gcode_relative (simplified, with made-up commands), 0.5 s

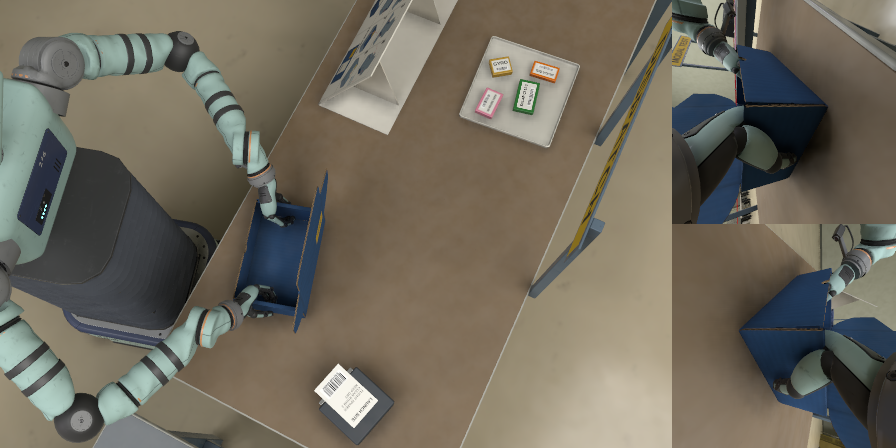R 532 -113 804, 55 -5 -83, 9 100 0, 9, tips 5 28 103, 17 48 103, 4 50 103. L 530 114 804, 55 6 -83, -10 99 0, 8, tips 8 -29 104, 17 -49 104, 3 -50 104. Base. Camera 838 -368 2422, -11 28 -95, 98 19 -6

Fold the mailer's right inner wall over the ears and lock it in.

T1 G91 G1 X-0.8 Y0.2 Z8.1 A0.0 B0.0 C0.0 S19.6
T1 M100 (thumb) 3.5 -10.7 1.0
T1 M100 (index) 0.0 6.5 1.0
T1 M100 (middle) 0.0 7.5 1.7
T2 G91 G1 X0.5 Y0.2 Z8.5 A0.0 B0.0 C0.0 S23.1
T2 M100 (thumb) 3.1 11.4 1.6
T2 M100 (index) 1.0 -9.3 1.2
T2 M100 (middle) 0.0 -9.5 0.9
